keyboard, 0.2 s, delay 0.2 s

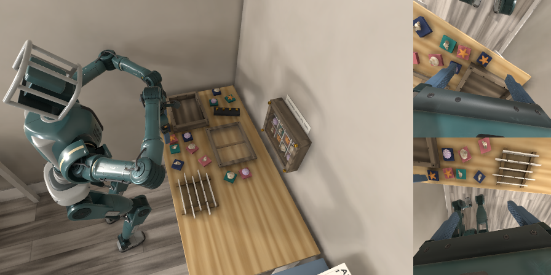R -195 859 712, 0 100 0, 56 0 -83, 110. L -247 995 973, 0 100 0, -56 0 83, 110. Base. Camera 1180, 0 78 62, 100 0 0

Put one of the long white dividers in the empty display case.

L> f4 s2
